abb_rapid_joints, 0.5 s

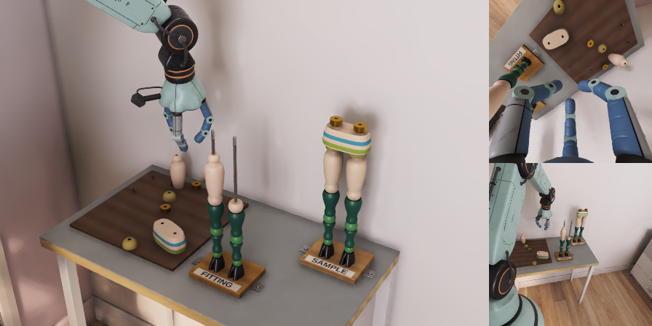R joints 21 29 92 11 48 -56, 519 -170 990, 11 6 -99, 87 47 13, 31, tips 0 -23 147, 20 12 146, -20 11 147. Torso joints 291. Camera -302 -1070 1620, 65 58 -50, 66 -75 -1
MoveAbsJ [20.5,29.0,92.3,10.9,47.9,-55.9], vmax, fine, tool0;
g_MoveTo 30.5;
Set_thumb [0.0,-23.4,146.8];
Set_index [19.9,11.6,146.1];
Set_middle [-20.4,11.2,146.6];
Set_torso [290.7];

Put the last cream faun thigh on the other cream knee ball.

MoveAbsJ [10.1,38.3,85.0,9.2,44.3,-45.3], vmax, fine, tool0;
Set_thumb [0.0,-23.5,146.8];
Set_index [19.8,11.6,146.2];
Set_middle [-21.0,11.8,146.7];
